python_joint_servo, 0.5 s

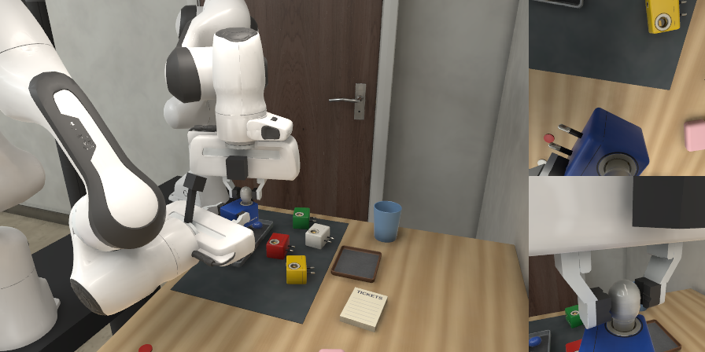R joints 1 2 -2 149 105 87 -152, 509 -169 227, 26 96 8, 97 -26 1, 45. L joints 24 26 28 88 -13 69 -201, 523 -136 260, 1 -1 -100, 97 26 0, 29. Camera 895 -734 577, -45 81 -38, 88 47 -3
right.servo_j([0.026, 0.042, -0.036, 2.592, 1.828, 1.521, -2.655])
right.gripper.move(0.045)
left.servo_j([0.419, 0.450, 0.494, 1.532, -0.222, 1.206, -3.506])
left.gripper.move(0.029)

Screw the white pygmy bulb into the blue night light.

right.gripper.move(0.035)
left.servo_j([0.493, 0.436, 0.402, 1.533, -0.182, 1.202, -2.843])
